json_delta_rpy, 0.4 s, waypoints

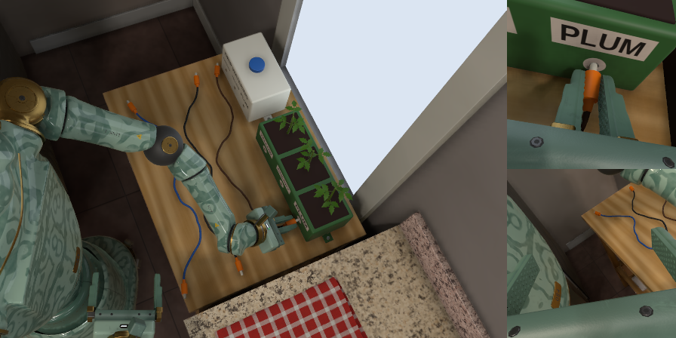R 295 -68 345, -11 95 -30, 98 6 -16, 110. L 670 157 50, 75 38 -53, 44 -90 -2, 15. Base. Camera 458 -247 1460, 7 36 -93, 100 4 9

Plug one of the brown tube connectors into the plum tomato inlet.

{"right": {"position": {"x": -0.1, "y": 0.0, "z": 0.1}}, "left": {"position": {"x": 10.7, "y": 4.9, "z": 0.8}, "rotation": {"roll": 0.1, "pitch": -0.5, "yaw": -0.1}, "grip": 0.00}, "base": {"forward": 0.0, "left": -0.1, "turn_left": 0.0}}
